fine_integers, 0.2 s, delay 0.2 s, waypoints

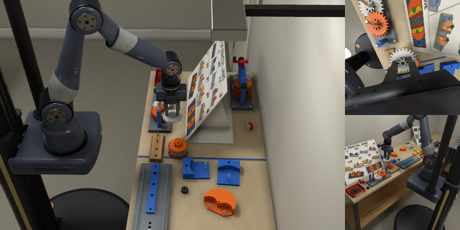R 457 101 946, 1 0 -100, 100 2 1, 30. Base. Camera 527 -1120 2022, -4 75 -67, 100 4 -2
45681,10050,94586,21994,22408,102,3022,0,0,0

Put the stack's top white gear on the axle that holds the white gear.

42317,19934,96586,22565,21910,89,2043,19,-14,0
